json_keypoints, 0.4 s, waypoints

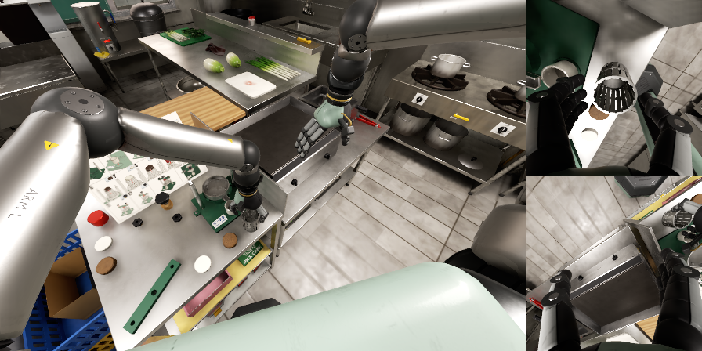R 514 -302 332, 0 0 -100, 0 100 0, 126, tips 0 -75 145, 23 74 147, 0 74 147, -23 74 147. L 466 -53 91, -1 1 -100, -69 -73 0, 79, tips 0 49 145, 23 -50 147, 0 -49 146, -23 -49 146. Base. Camera 130 -20 726, 61 -15 -78, -24 -97 0
{"right": {"points": [514.3, -302.5, 452.0, 514.0, -375.4, 331.9, 514.1, -229.3, 332.0], "thumb": [0.0, -75.3, 145.1], "index": [23.0, 73.6, 146.7], "middle": [0.0, 73.6, 146.7], "ring": [-23.0, 73.6, 146.7]}, "left": {"points": [466.8, -53.8, 211.2, 432.0, -89.3, 91.2, 500.2, -17.0, 91.1], "thumb": [0.0, 48.5, 145.3], "index": [23.0, -49.7, 146.9], "middle": [0.0, -48.5, 146.5], "ring": [-23.0, -48.7, 146.5]}, "base": [0.0, 0.0, 0.000]}

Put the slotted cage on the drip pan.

{"right": {"points": [514.1, -302.4, 452.0, 514.0, -375.4, 331.9, 514.1, -229.3, 332.0]}, "left": {"points": [465.8, -52.9, 200.4, 438.6, -80.5, 80.4, 492.0, -24.0, 80.5], "thumb": [0.0, 38.9, 144.7], "index": [23.0, -34.9, 146.4], "middle": [0.0, -34.4, 146.5], "ring": [-23.0, -34.3, 146.4]}, "base": [-0.1, -0.1, 0.000]}
